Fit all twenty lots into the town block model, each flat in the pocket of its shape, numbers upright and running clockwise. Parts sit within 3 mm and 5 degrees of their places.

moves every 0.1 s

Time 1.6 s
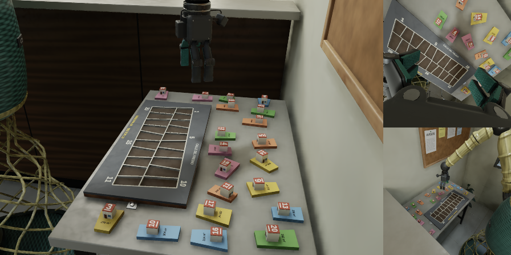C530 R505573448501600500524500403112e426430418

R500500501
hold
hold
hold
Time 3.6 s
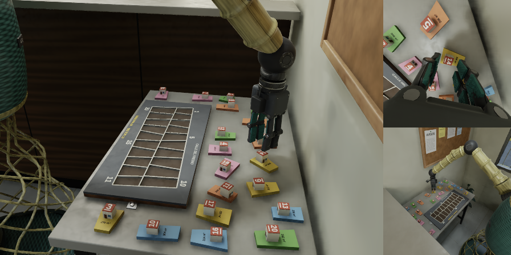C530 R552615437499600500557501418040e467476411

hold
R500499500500499499500
hold
hold
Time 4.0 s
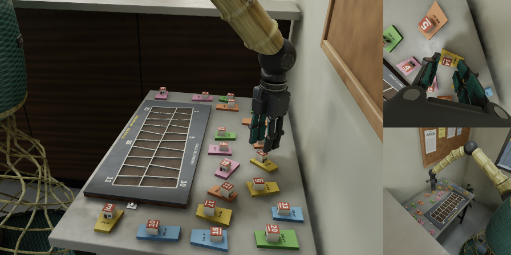C530 R553615437500600500558500418040e468478410

hold
hold
hold
R500498501
hold
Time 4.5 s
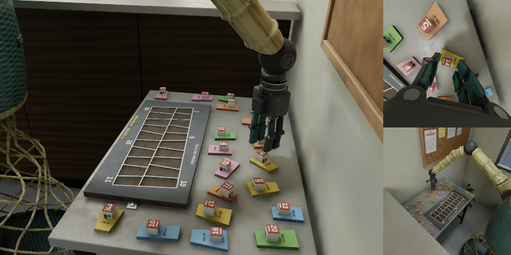C530 R553615437500600500558500418040e468477410

hold
R499500501
hold
R500501501
R500503501
R500509501
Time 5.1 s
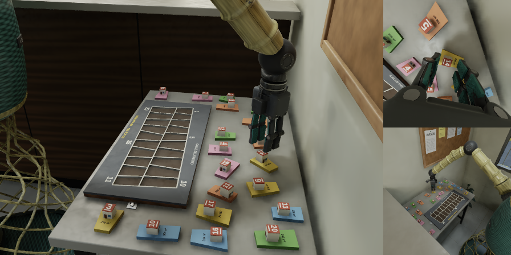C530 R553615437500600500558500418040e468478410

R500516501500499500500
R500520500
R500520500
R499517500
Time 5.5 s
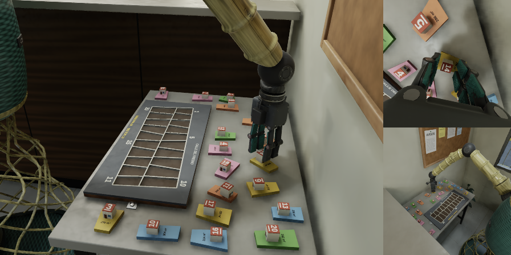C530 R553624437499600500558500419040e471483411

R499511501
R500505501
hold
hold
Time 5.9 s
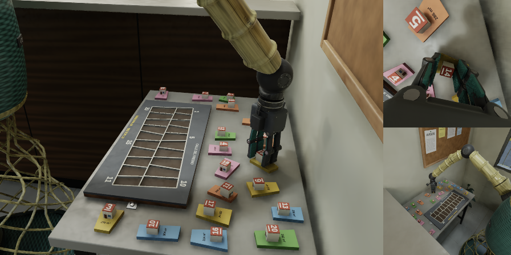C530 R553627438500600500558500419040e472485412

R500499500500500500460
hold
hold
hold
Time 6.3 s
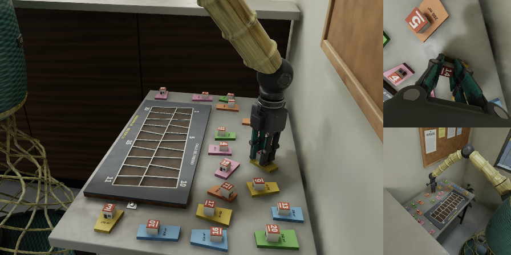C530 R553627438500600500558500419023e472485412

hold
hold
R499494500
R498486501
R490475502500497500500
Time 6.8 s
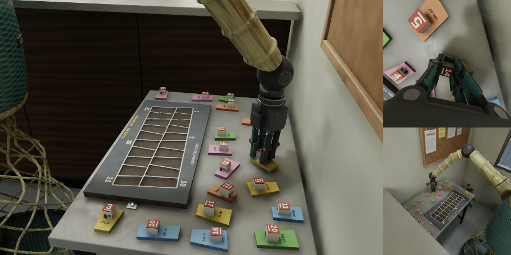C530 R553624437500600500558500419023e471483411

R478469502500494500500
R462473503500490500500
R448482504500487500500e476466488
R442491504500486501500e477470489
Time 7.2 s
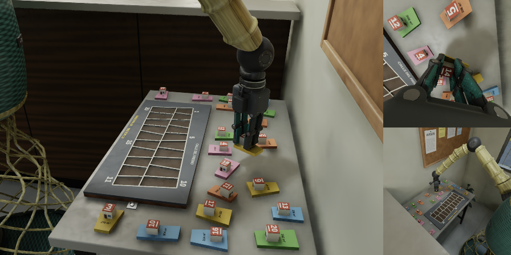C530 R537614438501600500569500428023e462468407

R442497504500485501500e480474492
R441500504500484501500e481477495
R440500504500484501500e482478497
R441499505500485501500e482479500
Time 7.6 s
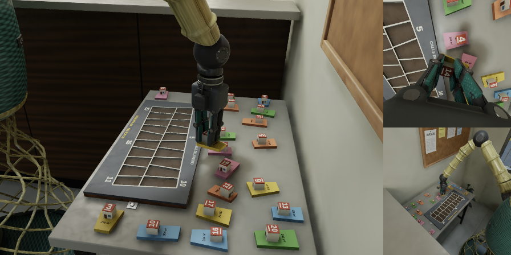C530 R515613440501600500583500444023e453457405

R441499505500485501500e483480504
R441500504500485501500e484481507
R442500504500485501500e485481511
R442502504500485501500e487483517
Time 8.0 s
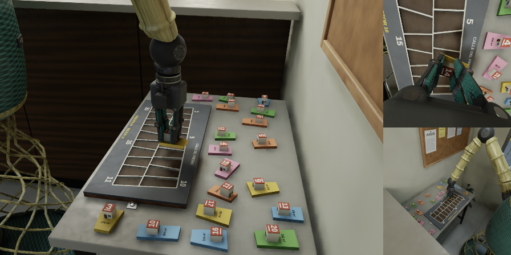C530 R485613441501600500594500467023e445447409

R445505504500486501500e492486525
R457512503500489501500e502495531
R472519503499492501500e510504534
R487517501e511509525
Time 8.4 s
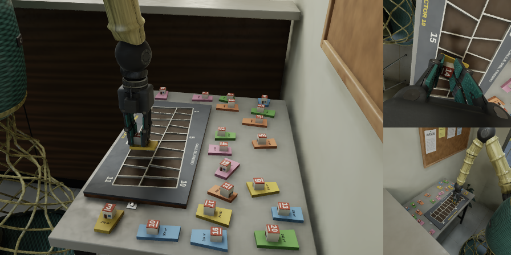C530 R466618443500600500599500484023e445445423

R496511500500499500500e508506514
R499504500
hold
hold
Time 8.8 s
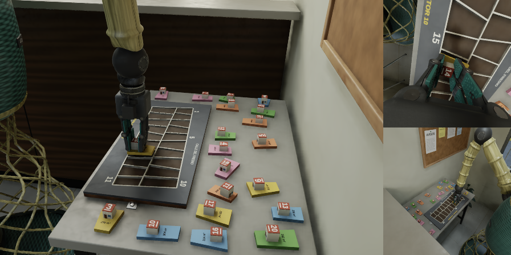C530 R465621442500600500599500484023e447447427

hold
hold
R500500500
R501500500
hold
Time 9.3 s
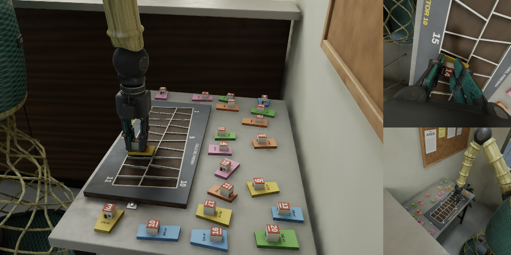C530 R465621443500600500599500484023e447447427

R500500500
hold
hold
R499501503
R498502504
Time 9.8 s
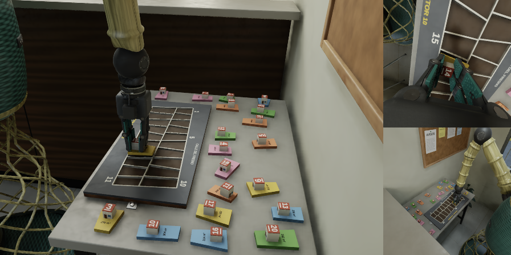C530 R465622443500600500599500484023e448447428

R499502503
R499503502
R500505500
R500506500
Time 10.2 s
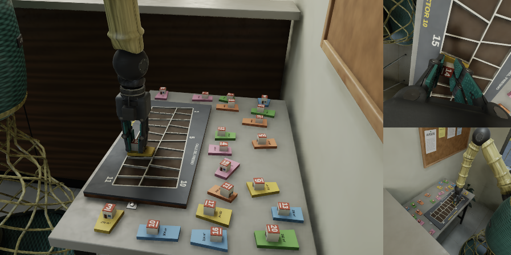C530 R465623444500600500599500484023e449448431

R500505501
R500504500
hold
hold
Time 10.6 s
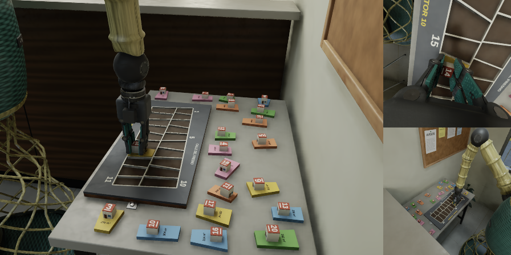C530 R465625444500600500599500484023e450449433

R500501500500500500517
hold
hold
hold
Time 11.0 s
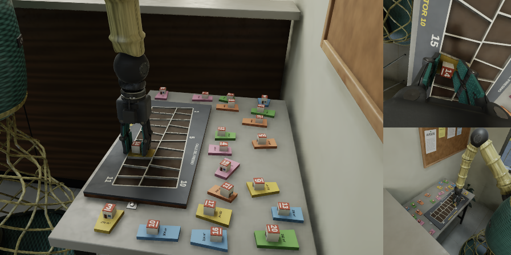C530 R465625444500600499599500484040e450449433

hold
hold
R500494501
R499487500
